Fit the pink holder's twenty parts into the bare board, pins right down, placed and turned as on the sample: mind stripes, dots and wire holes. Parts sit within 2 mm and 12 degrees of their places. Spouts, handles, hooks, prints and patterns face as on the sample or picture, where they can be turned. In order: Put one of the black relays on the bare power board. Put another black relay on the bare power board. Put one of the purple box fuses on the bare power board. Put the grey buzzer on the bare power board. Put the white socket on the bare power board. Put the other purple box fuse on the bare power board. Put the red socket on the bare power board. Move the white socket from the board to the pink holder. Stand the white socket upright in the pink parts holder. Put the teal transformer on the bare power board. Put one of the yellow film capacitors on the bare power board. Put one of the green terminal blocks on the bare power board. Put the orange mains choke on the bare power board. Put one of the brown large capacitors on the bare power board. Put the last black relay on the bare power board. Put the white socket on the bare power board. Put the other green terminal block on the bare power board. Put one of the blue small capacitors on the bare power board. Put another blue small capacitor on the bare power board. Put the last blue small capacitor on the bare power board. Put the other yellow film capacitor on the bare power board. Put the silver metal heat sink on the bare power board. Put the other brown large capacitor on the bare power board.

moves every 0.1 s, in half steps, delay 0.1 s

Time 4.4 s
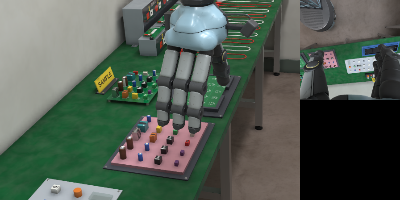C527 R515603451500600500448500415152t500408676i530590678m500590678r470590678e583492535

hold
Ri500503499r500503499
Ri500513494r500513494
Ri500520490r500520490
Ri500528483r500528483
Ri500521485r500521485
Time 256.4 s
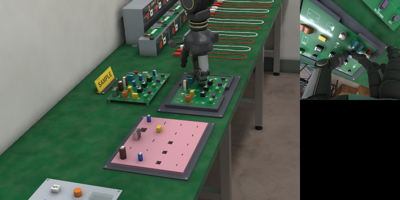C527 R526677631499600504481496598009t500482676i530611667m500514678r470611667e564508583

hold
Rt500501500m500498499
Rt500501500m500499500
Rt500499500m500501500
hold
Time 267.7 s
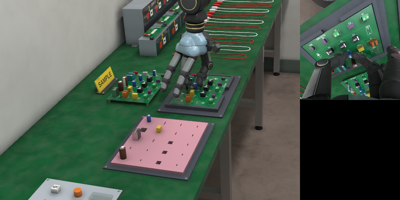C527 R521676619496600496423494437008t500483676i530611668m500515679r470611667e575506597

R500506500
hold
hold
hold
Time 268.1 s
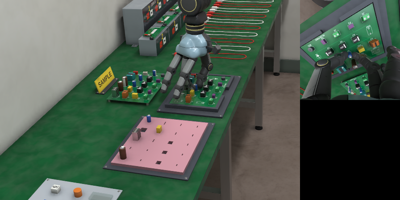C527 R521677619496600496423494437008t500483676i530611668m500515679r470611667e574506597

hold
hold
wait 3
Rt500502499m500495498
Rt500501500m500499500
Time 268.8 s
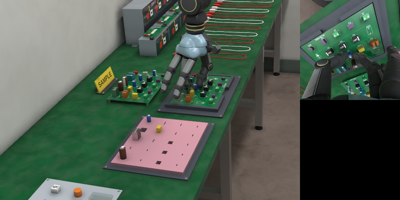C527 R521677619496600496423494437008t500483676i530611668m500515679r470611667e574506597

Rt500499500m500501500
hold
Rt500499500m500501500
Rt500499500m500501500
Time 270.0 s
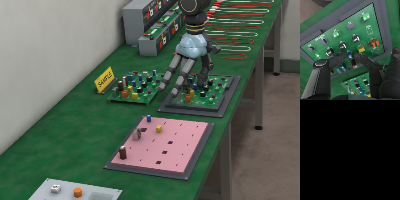C527 R521677619496600496423494437018t500478676i530623659m500519678r470621660e575506597

R498476494500502500500i500503497
R488466483500506500500r500505496
R472462467500510500500r500503497
R453466446500518500500i500504496r500504497
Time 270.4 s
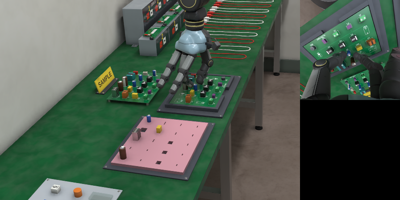C527 R520672618496600496421494438018t500478676i530622660m500519678r470622660e576503594

R438476428499524498500
R428488416500526500500r500501499
R425496411500528500500i500503497
R424500409500530500500
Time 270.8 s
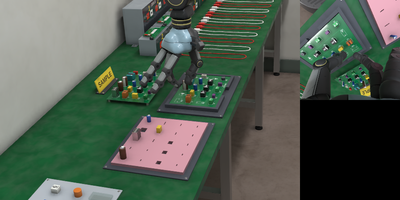C527 R508667604495600497413495451018t500478676i530622660m500519678r470625657e572502583

R422500410500530500500r500502498
R425502411498528501500
R431504417499526503500i500503497
R442510433501522502500
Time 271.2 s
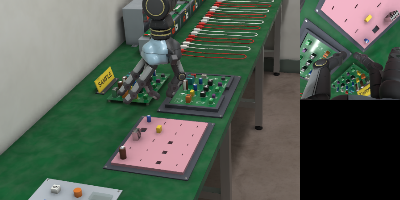C527 R492667585495600498404495471018t500478676i530621660m500519678r470623659e563505569

R458516450500516500500e469520456
R476520472500508500500i500503497
R490522489
R499516498499500503500i500503497
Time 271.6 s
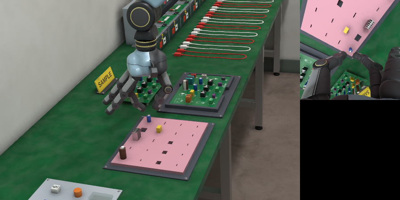C527 R483670574495600499401495483018t500478676i530620661m500519678r470623659e556509560

R500508500i500503497
Ri500503497
Ri500503497
hold
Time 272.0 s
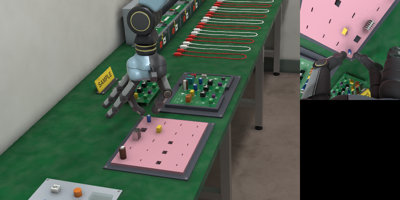C527 R483672573494600498402494484018t500478676i530617664m500519678r470623659e555510560

hold
hold
R500504500
R500506500
R500512500502500499500
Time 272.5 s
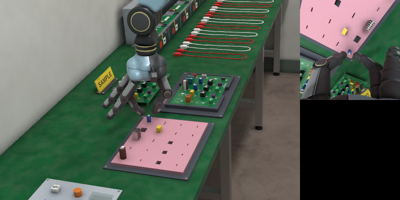C527 R483673574494600498402494483018t500478676i530616665m500519678r470623659e554511560

R500516500
R500518500
R498518501
R498512501
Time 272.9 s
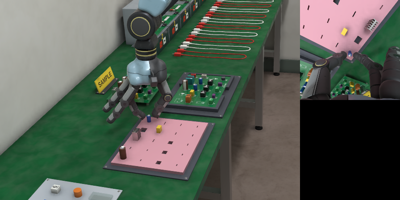C527 R483676574495600499402495484018t500478676i530616665m500519678r470623659e553512560

R500508500
hold
hold
R500500500i500506495
hold
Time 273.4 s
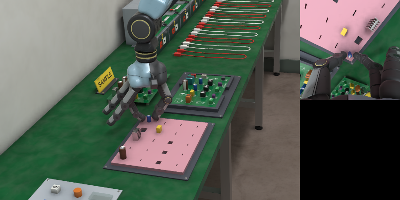C527 R482678574495600499402495483018t500478676i530616665m500519678r470623659e551514560

Rt500502500i500509492m500499500r500502498
Rt500505500m500495500
Rt500505500
Rt500505500m500495500
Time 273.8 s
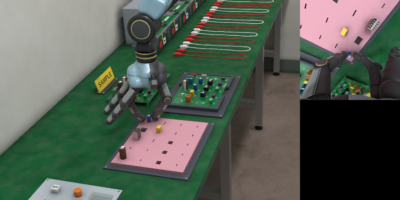C527 R482678574495600499402494483013t500481676i530620661m500517678r470622660e551514560

Rt500502500i500504496m500499500
Rt500503498i500503498m500496498r500502498
Ri500499500m500495498r500499501
Rt500504499i500498501m500494498r500498502
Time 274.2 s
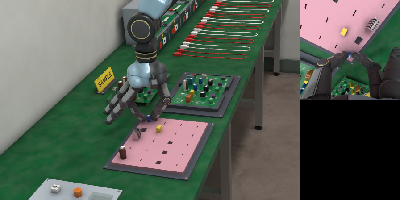C527 R482678574495600499402494483009t500483676i530621660m500515678r470621661e551514560

Ri500495504r500497502
Ri500494505
Ri500493505r500498501
Rr500495504
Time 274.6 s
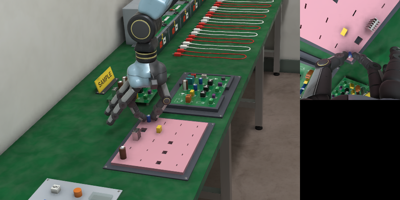C527 R482678574495600499402495483009t500483676i530614665m500515678r470617663e551514560

R500496500i500496502r500494505
R500490500
R500476500i500499501r500499500
R503464501500502500500r500503498
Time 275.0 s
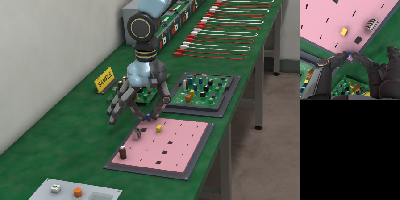C527 R482676574495600499402495483009t500483676i530610667m500515678r470612667e552513560

R507458508500506500500r500502498
R516458516499512498500r500499500
R533466536499526498500r500501499
R548476556500540500500
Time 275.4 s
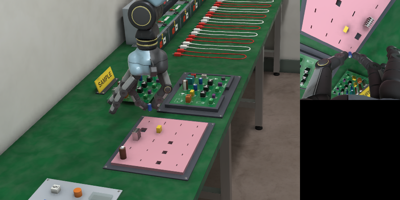C527 R486667577495600499400495493009t500483676i530611668m500515678r470609669e559507560

R564488574500550500500
R572496584500556500500
R575500587500560500500
R577500586499562498500
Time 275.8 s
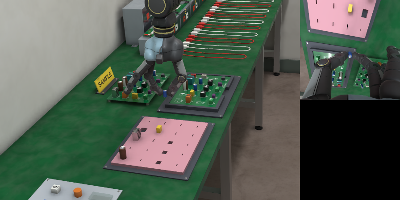C527 R500666594495600501406494532009t500483676i530610668m500515678r470613667e565503563

R577500586499562498500
R575500587502560499500e511494513
R575500587502560499500e509496514
R574500585500560500500e508498518
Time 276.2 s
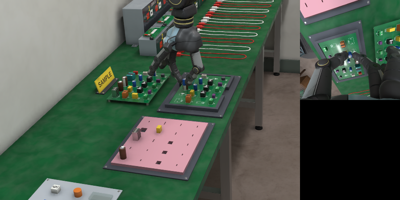C527 R516666612496600503429495570009t500483676i530610668m500515678r470613667e568501567

R575500587499560498500e507500523
R574500585499558498500e504502526
R570508580501556497500
R564516574502552499500
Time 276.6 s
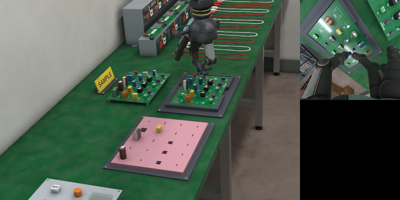C527 R529666628497600503460496592009t500483676i530610668m500515678r470613667e569501572

R548526556502540499500
R533532537500526500500
R514534518
R504530507502504499500
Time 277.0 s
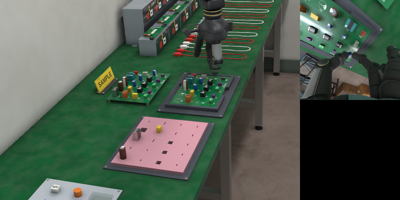C527 R539673639499600504485496599009t500483676i530610668m500515678r470613667e566505581

R500520500
R499510498
R500504500
hold
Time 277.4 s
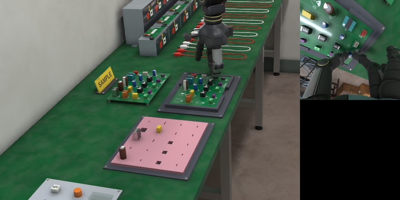C527 R539676639499600505486495599009t500483676i530610668m500515678r470613667e565507582

R500500500
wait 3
R500502500500498500500
hold
R498504501
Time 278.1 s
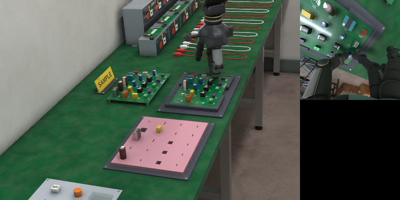C527 R539676639499600505485495599009t500483676i530610668m500515678r470613667e565507582

R498506501
R500506500
R502504499
hold
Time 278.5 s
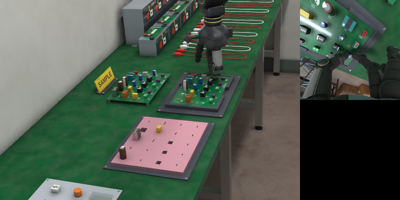C527 R539677639499600505485495599009t500483676i530610668m500515678r470613667e564508583

hold
hold
Rt500502499m500497499r500502499
Rt500501500m500499500r500501500
